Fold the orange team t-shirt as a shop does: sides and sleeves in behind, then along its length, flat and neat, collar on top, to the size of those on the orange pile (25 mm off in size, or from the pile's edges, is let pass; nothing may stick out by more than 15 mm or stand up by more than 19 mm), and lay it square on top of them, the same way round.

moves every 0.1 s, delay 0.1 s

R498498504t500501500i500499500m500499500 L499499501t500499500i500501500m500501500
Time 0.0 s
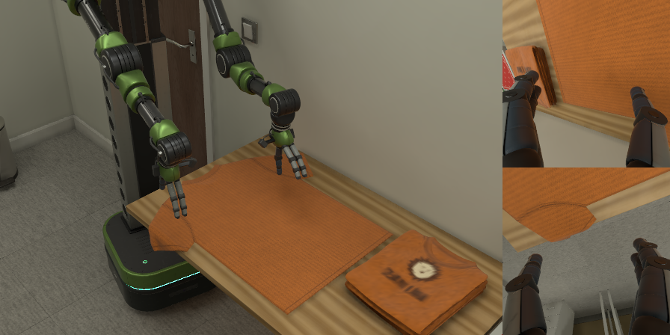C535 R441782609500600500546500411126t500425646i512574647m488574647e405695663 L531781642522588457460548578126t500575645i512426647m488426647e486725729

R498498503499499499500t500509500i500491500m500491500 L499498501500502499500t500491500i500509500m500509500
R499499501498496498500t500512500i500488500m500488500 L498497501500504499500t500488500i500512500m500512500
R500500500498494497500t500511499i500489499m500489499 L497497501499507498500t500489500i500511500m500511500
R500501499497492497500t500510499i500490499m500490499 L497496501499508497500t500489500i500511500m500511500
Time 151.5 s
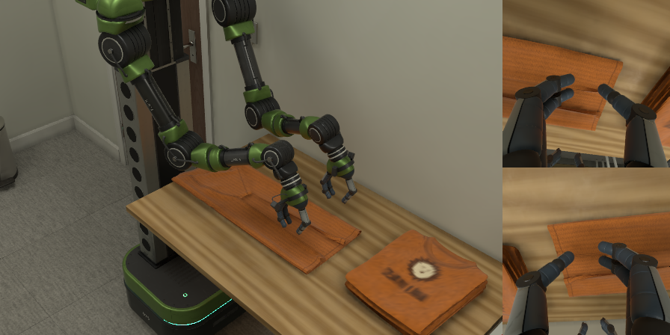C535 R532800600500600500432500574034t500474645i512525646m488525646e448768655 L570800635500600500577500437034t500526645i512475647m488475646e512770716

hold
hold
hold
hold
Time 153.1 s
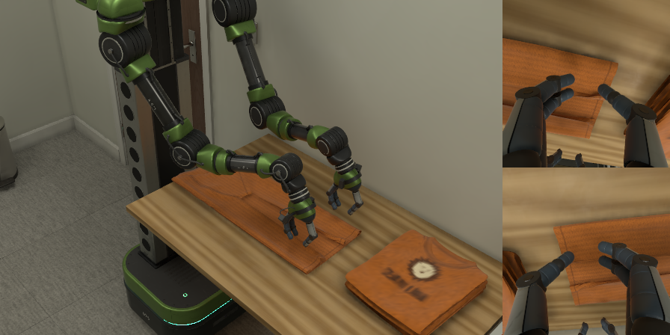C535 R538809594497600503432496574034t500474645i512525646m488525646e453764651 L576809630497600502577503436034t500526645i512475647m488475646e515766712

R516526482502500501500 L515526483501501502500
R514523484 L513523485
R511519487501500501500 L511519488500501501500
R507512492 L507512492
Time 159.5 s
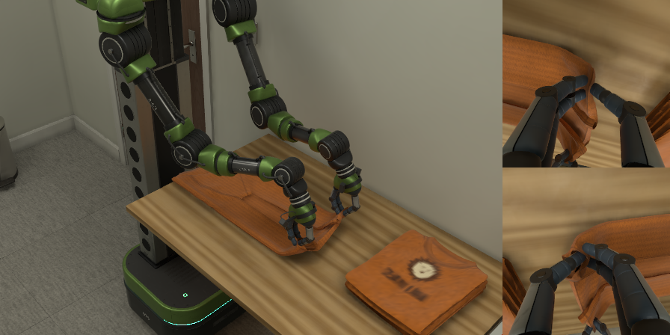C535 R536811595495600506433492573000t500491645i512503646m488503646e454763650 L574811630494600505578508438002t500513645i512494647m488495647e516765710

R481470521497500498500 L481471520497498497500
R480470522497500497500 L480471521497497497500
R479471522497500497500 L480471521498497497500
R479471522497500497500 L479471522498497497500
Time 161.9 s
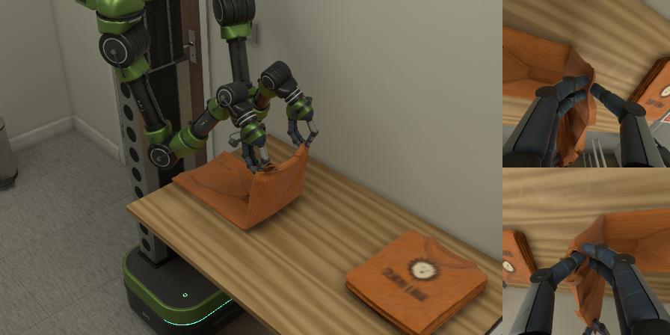C535 R505767628512598487433517573000t500491645i512503646m488503646e431777669 L543767664514599491583483447001t500513645i512495647m488495647e497778732

hold
hold
hold
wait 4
R501499500 L500499500 B499500500
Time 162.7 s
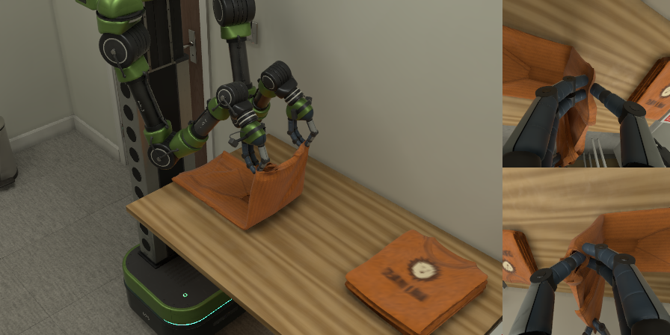C535 R505767628512598487433517573000t500491645i512503646m488503646e431777669 L543767664514599491583483447001t500513645i512495647m488495647e497778732

L501499500 B498499500
R502499500 L502499500 B497499500
R502499499 L502499499 B497499500
R504499498 L504499498 B496499500
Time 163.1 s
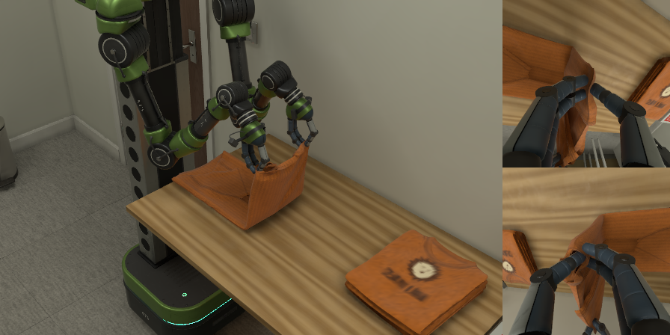C535 R505767629512599487433517573000t500491645i512503646m488503646e431777670 L543767664514599491583483447001t500513645i512495647m488495647e496778732

R505500497 L505500497 B495498500
R506500497 L506500497 B494498500
R506499497 L506499497 B494498500
R507499497 L507499497 B493498500
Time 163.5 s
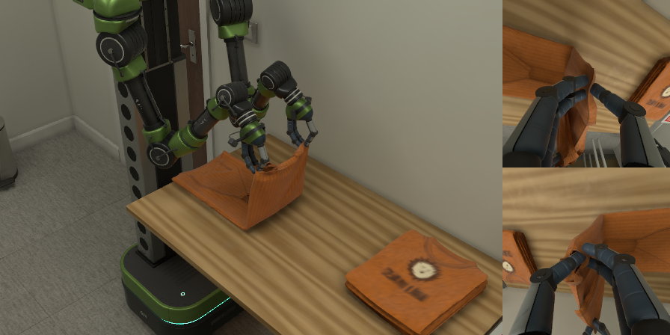C535 R505767629512599487433517573000t500491645i512503646m488503646e430777670 L543767664514599491583483447001t500513645i512495647m488495647e495778732

R508499496 L508499496 B492498500
R509500496 L509499495 B492498499
R510499495 L510499495 B491497499
R511499494 L511499495 B490497500
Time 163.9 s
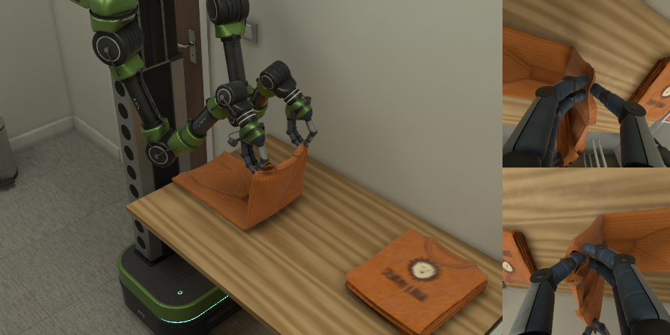C535 R505767629512599487434517573000t500491645i512503646m488503646e429776671 L543767664514599491583483447001t500513645i512495647m488495647e493777733

R511499494 L511499494 B490497500
R512499494 L512499494499500499500 B490496500
R513499493 L513499493 B489496500
R514499492 L514499493 B488496500
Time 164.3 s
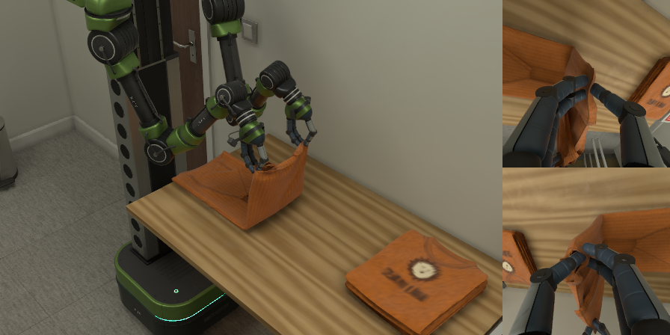C535 R505767629512599487433517573000t500491645i512503646m488503646e428775672 L543767665514599491583483447001t500513645i512495647m488495647e491776733

R514499493 L514499493 B487496499
R515499493 L514499493 B487496500
R515499492 L515499492 B486496500
R516499492 L516499492 B486496500
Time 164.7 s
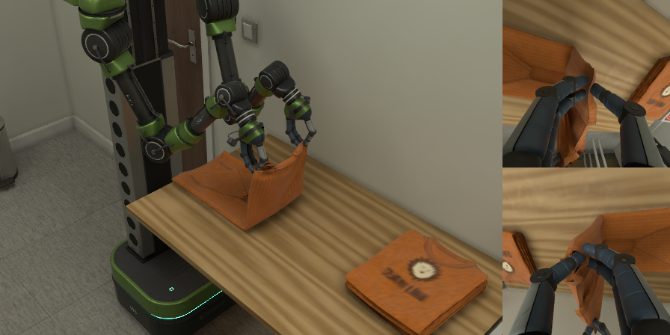C535 R504767629511599487434517573000t500491645i512503646m488503646e427773673 L542767665515598491583483447001t500513645i512495647m488495647e489775733

R516499491 L517499491 B486496499
R517499491 L517499491 B486495499
R518500491 L517499491 B485495500
R518499491 L517499491 B484495500
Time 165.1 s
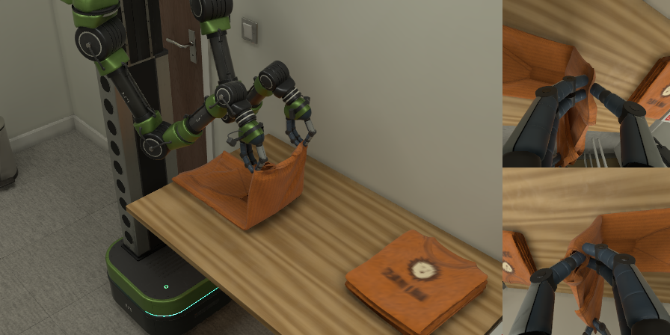C535 R504767629511599487434517573000t500491645i512503646m488503646e425771674 L542767665515598491583483447001t500513645i512495647m488495647e486774734

R517499491 L518499491 B484495500
R518498491 L518499491 B484495500
R519499490 L519499490 B484495499
R519499490 L519499490 B484495499
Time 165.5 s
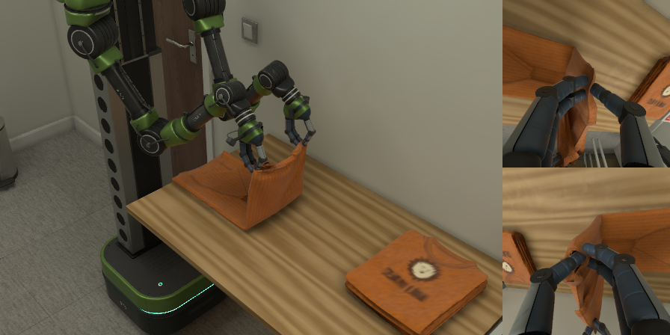C535 R504767630511599487434517573000t500491645i512503646m488503646e423768676 L542767665515598491583483447001t500513645i512495647m488495647e483772735

R519500489 L519499490 B484495500
R519499489 L519499490 B484495500
R519499490 L519499490 B484495500
R519498490 L519499490 B484495499
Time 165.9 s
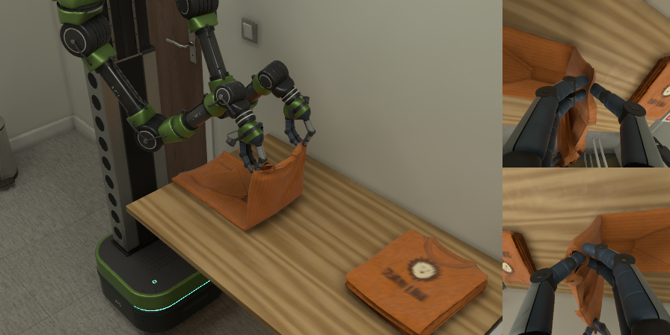C535 R504767630511599487434517573000t500491645i512503646m488503646e421765677 L541767665515598491583483446001t500513645i512495647m488495647e480769735

R519499490 L519499490500499500500 B483495499
R519499490 L519498490 B483495500
R518499490 L519498490 B484494500
R519499490 L519498490 B484494500
